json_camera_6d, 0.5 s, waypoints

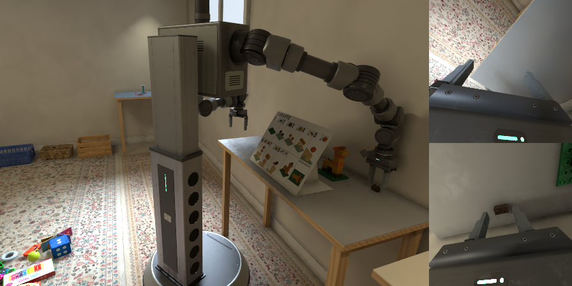R 687 166 1133, -1 95 31, -31 -30 90, 52. L 155 -107 1780, -1 95 32, 75 22 -62, 110. Base. Camera 551, 1 -95 -32
{"right": {"position": [0.687, 0.166, 1.133], "rotation": [-0.952, 0.090, -0.293, -0.307, -0.301, 0.903], "gripper": 0.052}, "left": {"position": [0.155, -0.107, 1.780], "rotation": [0.660, -0.232, 0.714, 0.751, 0.217, -0.624], "gripper": 0.110}, "base": [0.000, 0.000, 0.000]}

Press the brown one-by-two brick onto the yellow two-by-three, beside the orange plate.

{"right": {"position": [0.687, 0.184, 1.139], "rotation": [-0.951, 0.090, -0.294, -0.308, -0.300, 0.903], "gripper": 0.052}, "left": {"position": [0.155, -0.107, 1.780], "rotation": [0.661, -0.232, 0.714, 0.751, 0.217, -0.624], "gripper": 0.110}, "base": [0.000, 0.000, 0.000]}
